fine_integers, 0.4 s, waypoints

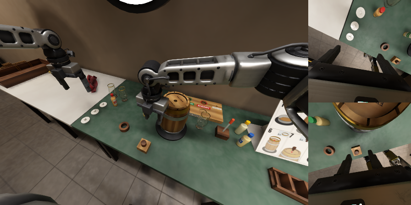R 387 59 197, -1 -3 -100, -34 -94 4, 50. L 469 451 253, 0 0 -100, 0 -100 0, 110. Base. Camera 121 13 549, 72 12 -69, 16 -99 0
38666,5946,19669,30605,-5307,-46,4975,46950,45073,25321,-31412,-19,-9,11000,0,0,0

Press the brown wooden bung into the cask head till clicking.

34060,10413,10402,31360,1478,-15,4975,46947,45076,25303,-31414,-20,-5,11000,1,-1,-1
